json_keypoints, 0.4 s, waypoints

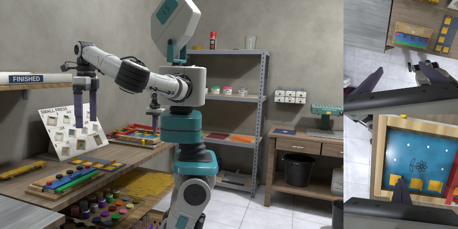R 243 -601 846, 0 0 -100, 94 -34 0, 0. L 380 330 1079, 0 0 -100, 0 -100 0, 128. Base. Camera -7 1341 1275, 7 -99 -15, -100 -7 3
{"right": {"points": [242.5, -601.9, 965.7, 233.1, -598.0, 845.7, 251.9, -604.8, 845.7]}, "left": {"points": [379.8, 329.9, 1199.2, 379.8, 255.9, 1079.1, 379.8, 403.9, 1079.2]}, "base": [0.0, 0.0, 0.000]}

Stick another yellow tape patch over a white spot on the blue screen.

{"right": {"points": [243.1, -600.6, 946.4, 233.8, -596.7, 826.4, 252.6, -603.5, 826.4]}, "left": {"points": [379.6, 330.0, 1199.2, 379.7, 256.0, 1079.2, 379.7, 404.0, 1079.2]}}
